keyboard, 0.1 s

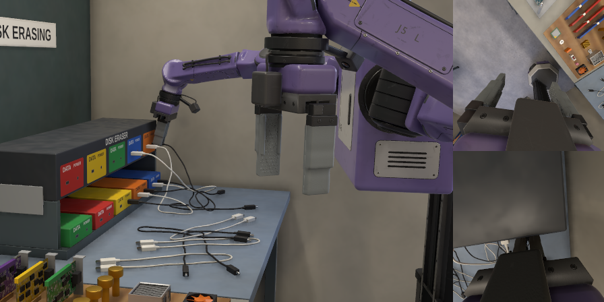R -201 265 1839, -24 97 5, 18 0 98, 11. L 76 131 673, 0 100 0, -42 0 91, 94. Base. Camera 1292, 0 16 99, 100 -2 0

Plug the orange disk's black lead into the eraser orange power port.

R> d2 s1 z12
